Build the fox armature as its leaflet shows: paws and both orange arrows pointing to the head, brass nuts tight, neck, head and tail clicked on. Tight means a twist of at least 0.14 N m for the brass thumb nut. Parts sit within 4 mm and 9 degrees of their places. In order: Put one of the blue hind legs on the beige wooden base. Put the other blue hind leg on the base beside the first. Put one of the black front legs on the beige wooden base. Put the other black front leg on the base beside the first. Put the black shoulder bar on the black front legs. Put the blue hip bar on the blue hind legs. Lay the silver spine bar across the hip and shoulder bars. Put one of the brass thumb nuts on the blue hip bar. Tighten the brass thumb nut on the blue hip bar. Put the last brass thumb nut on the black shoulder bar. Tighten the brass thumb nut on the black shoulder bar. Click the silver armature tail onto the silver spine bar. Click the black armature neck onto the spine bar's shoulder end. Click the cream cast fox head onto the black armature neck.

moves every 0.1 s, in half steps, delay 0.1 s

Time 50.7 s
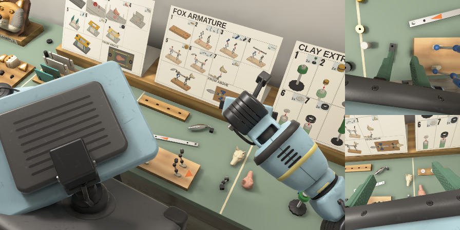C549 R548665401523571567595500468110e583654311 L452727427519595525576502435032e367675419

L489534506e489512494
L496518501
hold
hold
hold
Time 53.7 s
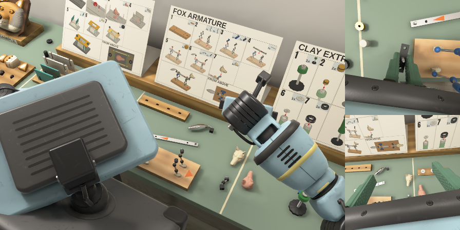C549 R548665401523571567595500467110e583654311 L456725426517595527580503440013e370676421

L556426467500494500500
L563442464500492500500
L572458459500492500500
L580478454500492500500
L585492451500490500500
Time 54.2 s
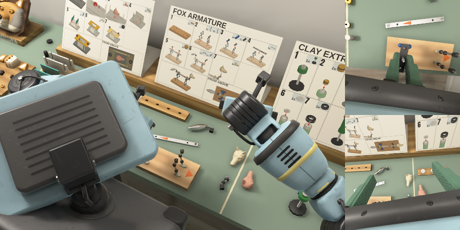C549 R548665401523571567595500467110e583654311 L474707416515595528584503445013e393667425

L587500450500490500500e610488486
L583502453500492500500e601490480
L567508460500494500500e578498480
L550514470498494498500e556504483
L527516484
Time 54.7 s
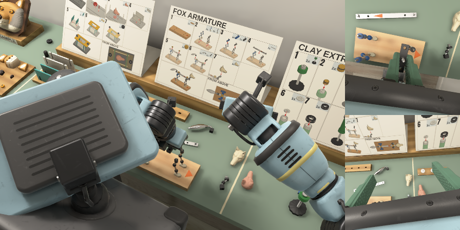C549 R548665401523571567595500467110e583654311 L496707403511595530588504452013e421665421

L509518495
L500512500500500500500
hold
hold
L500500500
L498504500500500498500
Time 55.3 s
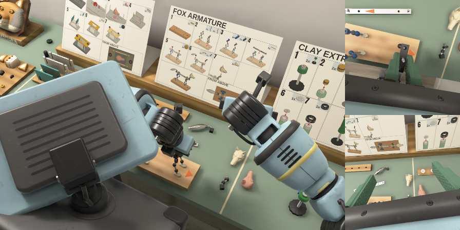C549 R548665401523571567595500467110e583654311 L500711401512595530589503454013e425667420

L498508500
L500508500
L500510500
L500510500
L500510500
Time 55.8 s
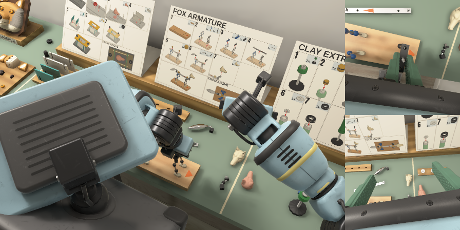C549 R548665401523571567595500467110e583654311 L499712401513595530589503454013e424668420

L500510500
hold
L500504500
hold
hold
L500502500500500500517
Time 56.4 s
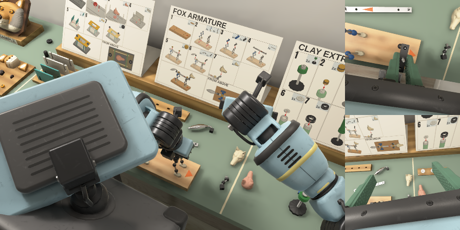C549 R548665401523571567595500467110e583654311 L499714401513594530589503454013e424669420

L500500500
hold
hold
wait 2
R509508497495492493476 L500480500
R517518493490480486500 L497458504
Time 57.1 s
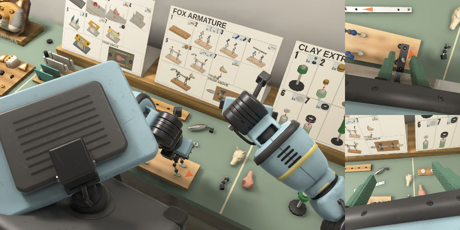C549 R548665401523571567595500467110e583654311 L499714401513594530589503454030e424669420

R527528486483470481500 L488444510500508500500
R531536483476460474500 L474442522502516498500
R535540483474456471500 L453464541505528495500
R539542482473454469500 L438490555507538495500
R539542482473450469500e509504471 L439502551507536495500
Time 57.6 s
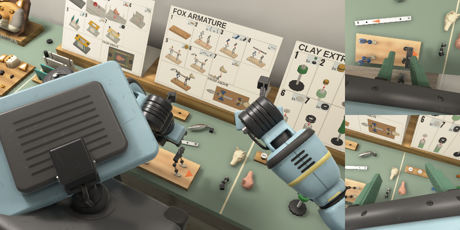C549 R556673398519578560597477499086e586657305 L493702406518594530582502443030e415663422

R540542480474448471500 L451502541507528495500
R542540479474448473500 L467502527507520497500
R542542479474448475500 L483502515504512499500
R540542480475448478500 L493502507
R540542480475446478500 L498500502
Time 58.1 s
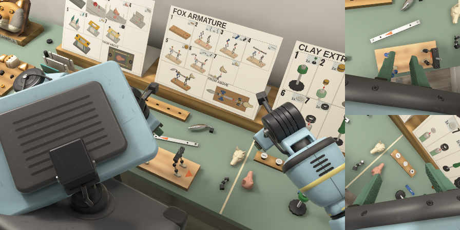C549 R567685392514587547575459552086e588659298 L482702416528592529566503425030e395667425

R540542480477444480500
R542542481477444482500
R540540480479442482500
R540540480478442484500
R540542480478442486500
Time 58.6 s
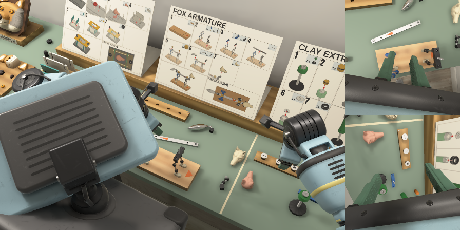C549 R578697387510594534529465589086e589663295 L481702416528592529566503425030e394667425

R540540480480442489500e501502496
R540540480480440489500
R542540481480440489500
R540550480481440493500
R540556480482440497500
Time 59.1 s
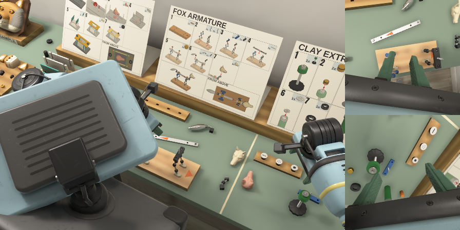C549 R590708381506598519472484595086e589665295 L481702416528592529566503425030e394666425

R540566478482438499500
R540568480482440499500
R535568483486446500500
R529562486488454500500
R518546491492470501500
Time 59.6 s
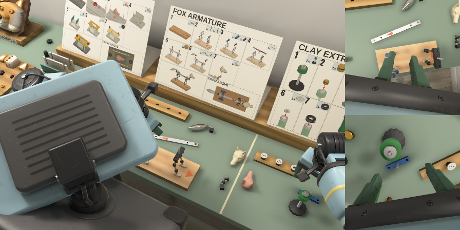C549 R600726376500600504425498566086e588671297 L481702416528592529566503425030e394666425

R509530495496488499500
R502516498
hold
hold
hold
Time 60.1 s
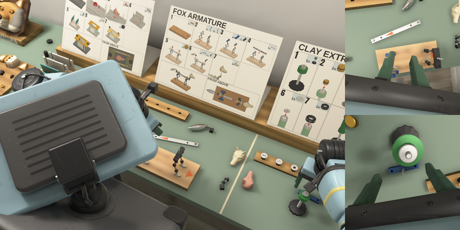C549 R603734374500600500417500555086e588674299 L481702416528592529566503425030e394666425

R501514504500498500500
R503530507
R503536505
R502532502
R500524502502498500500
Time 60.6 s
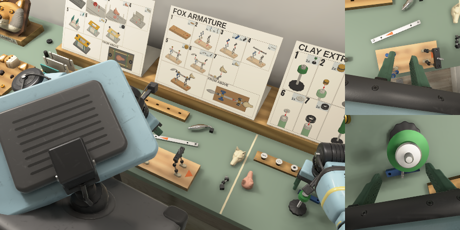C549 R603740375500600500416500554086e587676300 L481702416528592529566503425030e394666425

R500516500
R500508500
hold
hold
R500500500500500500460
R500500500500500500460
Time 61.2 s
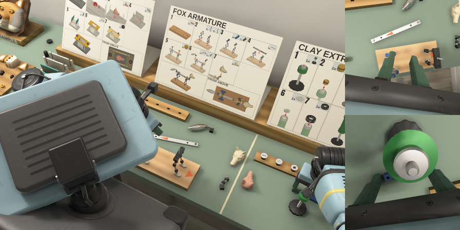C549 R603743375500600501416500554086e587678300 L481702416528592529566503425030e394666425

R500500500500500500460
R500500500500500500460
R500500500500500500490
R500500500500500500490
R500500500500500500490
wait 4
R500482500
R500462500
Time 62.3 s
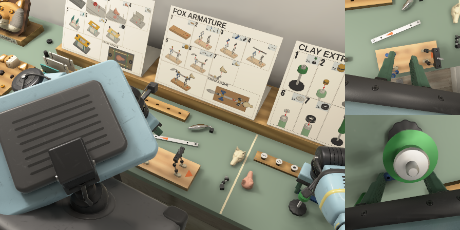C549 R603743375500600501416500554067e587678300 L481702416528592529566503425030e394666425

R500442500e504470499
R500434498
R500436498
R500446500
R500464500
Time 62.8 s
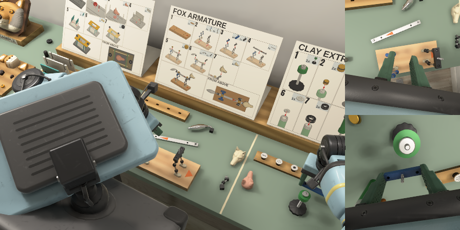C549 R603728375500600501416500554067e588671299 L481702416528592529566503425030e394667425

R500482500
R500492502
hold
R500500500
hold
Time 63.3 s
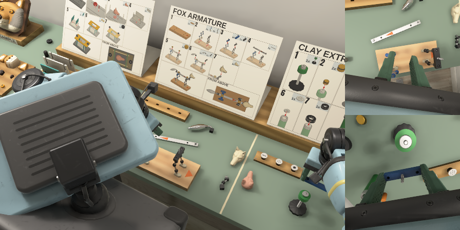C549 R603723375500600501416500554067e588669300 L481702416528592529566503425030e394667425

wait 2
B500501500
B500504500
B501508500
B502512500
B503516500
B503519500
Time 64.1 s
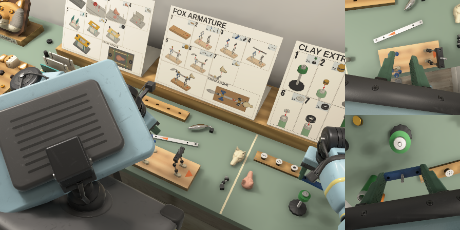C549 R601723377500600501416500554067e585669301 L479702418528592529566503425030e392667427

B504522500
B504526500
B505529500
B505531501
B505533501
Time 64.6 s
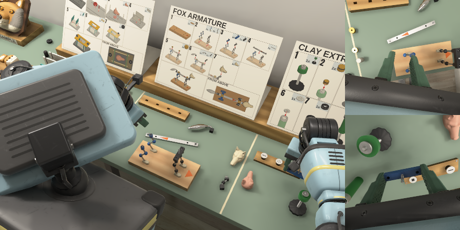C549 R590723385500600501416500554067e575669310 L468702426528592529566503425030e381667435

B505535500
B506536500
B506537500
B506537501
B506537501
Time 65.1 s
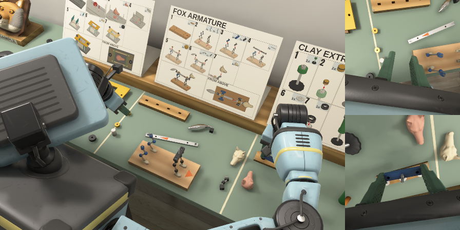C549 R574723398500600501416500554067e559669322 L452702438528592529566503425030e365667447

B506537500
B506536500
B506534500
B505532500
B505530500
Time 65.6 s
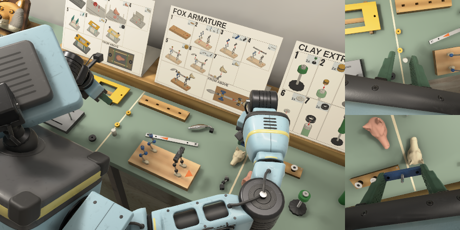C549 R558723411500600501415500553067e543669335 L436702451528592529566503425030e349667459

B504528501
B504525501
B504521500
B503518500
B502514500
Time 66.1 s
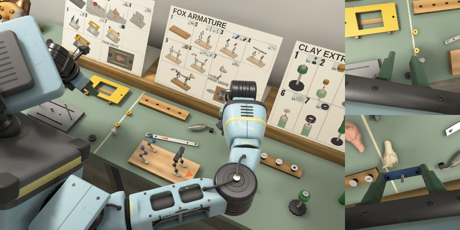C549 R546723420500600501415500553067e531669344 L424702460528592529566503425030e337667469

B502510500
B501506500
hold
hold
hold
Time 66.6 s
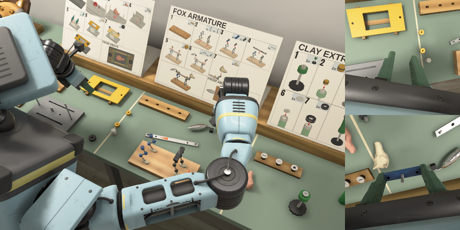C549 R542723423500600501415500553067e527669347 L420702463528592529566503425030e333667471

hold
hold
R480492497500512500500
R458482495500526500500
R436472494500540500500
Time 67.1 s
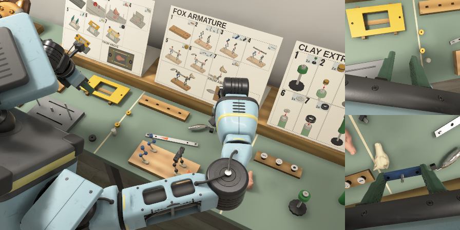C549 R541722423500600501418500557067e528669346 L420702463528592529566503425030e333667471

R418468491500550500500
R409464489500554500500
R407462489500558502500
R405462488500560502500
R403462488500560502500e495478515
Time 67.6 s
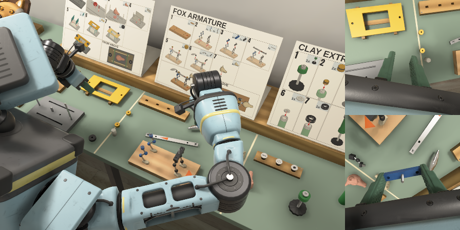C549 R519713420501600501452500588067e528666344 L420702463528592529566503425030e333667471

R402472490500560500500e495478517
R400484490500562500500
R399494487500562502500
R401500488500562502500
R407504489500558500500
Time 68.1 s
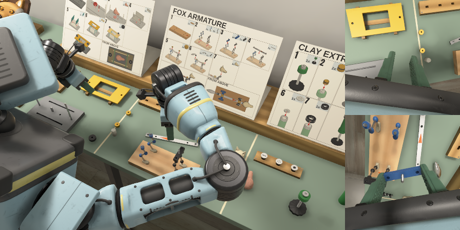C549 R491707417501600500509499600067e526662349 L420702463528592529566503425030e333667471

R418506491500552500500
R448514495500534502500
R476520498500516502500e496502512
R494514499e497498504
R500504500
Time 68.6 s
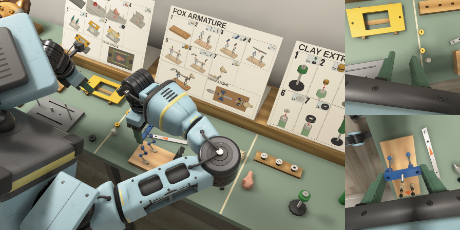C549 R473710415500600500546500589067e524662358 L420702463528592529566503425030e333667471

hold
hold
R501500494
R502502488502500502500
R502502488501500504500
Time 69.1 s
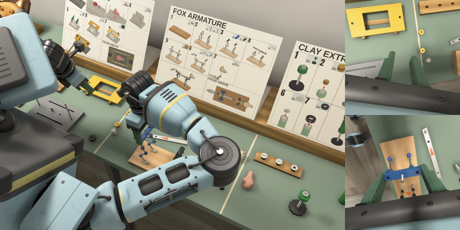C549 R473711415500600500546500589067e524661357 L420702463528592529566503425030e333667471

R501502492
R501504496
R500506498
R500508500
R500510500
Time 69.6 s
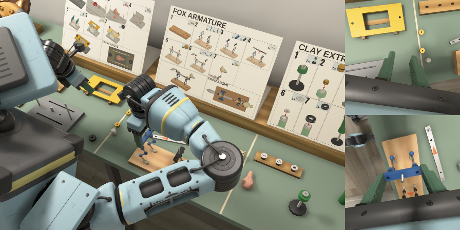C549 R473712413498600500546500589067e525662355 L420702463528592529566503425030e333667471

R500510500
R500510500502500500500
R500510500
R500510500
R500506500
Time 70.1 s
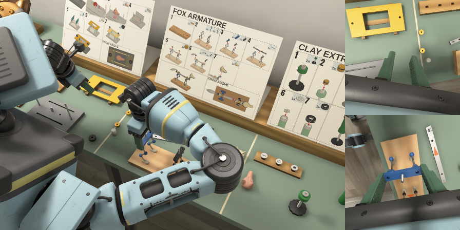C549 R474714413498600501546500589067e525664354 L420702463528592529566503425030e333667471

hold
hold
R500500500500500500517
hold
hold
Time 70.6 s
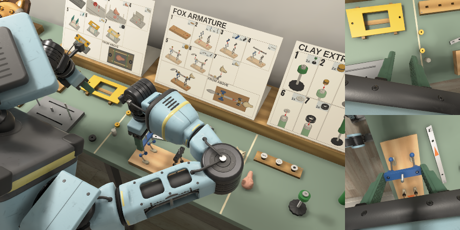C549 R474715413498600501546500589074e525664354 L420702463528592529566503425030e333667471

hold
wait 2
R500486500
R500474500
R500468502
R500470500
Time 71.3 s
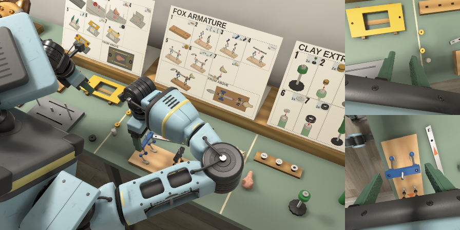C549 R474712413498600501546500589084e525663354 L420702463528592529566503425030e333667471

R500478500
R500486500
hold
hold
hold
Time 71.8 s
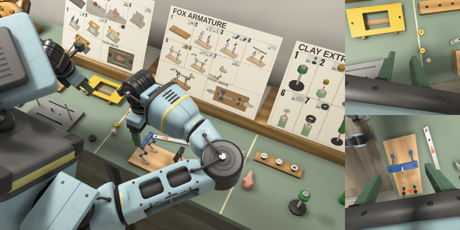C549 R473707413498600501546500589084e525661354 L420702463528592529566503425030e333667471

R507484507500498500460
R517470517498494500460
R535486534498490500460
R546516550500486500466e496508513
R550546553500484498500e498518512
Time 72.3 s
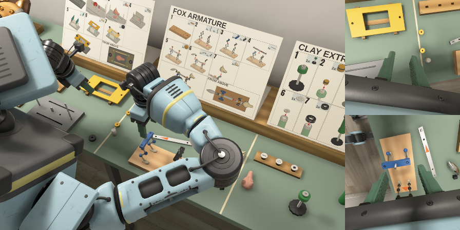C549 R478703417498600501542500591051e524660356 L420702463528592529566503425030e333667471

R547566548500484498500e498528514
R540578541500488498500e498532512
R535584536500490498500
R529580531500490498500
R522572524500492500500
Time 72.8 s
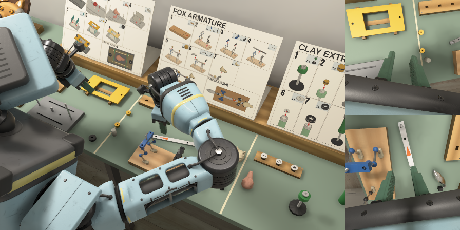C549 R490721429499600500530500595032e523667360 L420702463528591529566503425030e333667471

R514552514502496500500
R505532505
R500516500
hold
hold
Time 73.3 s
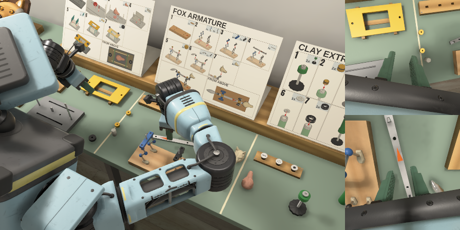C549 R493734433499600500526500597032e523673362 L420702463528592529566503425030e333667471

hold
R500514500
R500528498500498500500
R500534498
R500530500
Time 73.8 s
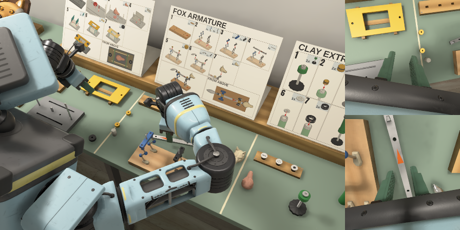C549 R493738432499600500525500597032e522675361 L420702463528592529566503425030e333667471

R500522500
R500514500
hold
R500502500
hold
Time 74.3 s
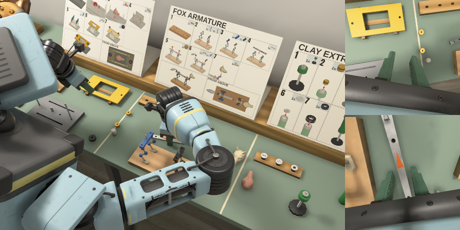C549 R493742433499600500525500597032e522677362 L420702463528592529566503425030e333667471

hold
R500500500500500500468
hold
hold
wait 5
R500476498500506500500
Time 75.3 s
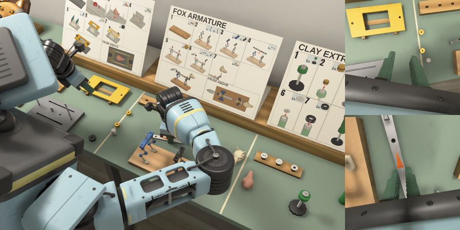C549 R493743433499600500525500597013e522677362 L420702463528592529566503425030e333667471

R499450496500516500500
R497428491500536500500
R496420485500554500500e506460489
R495414481500564500500
R495414479498566500500
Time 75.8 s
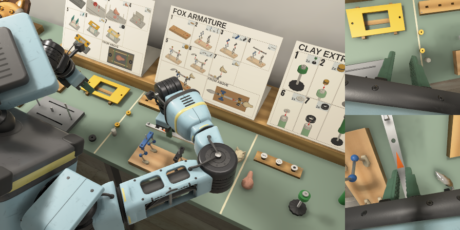C549 R493728431500600501550500587013e523671359 L420702463528592529566503425030e333667471

R495416481498566500500
R495418483500568500500
R495432481500568500500
R497448481500568500500e502470490
R497472481500568500500e500478488
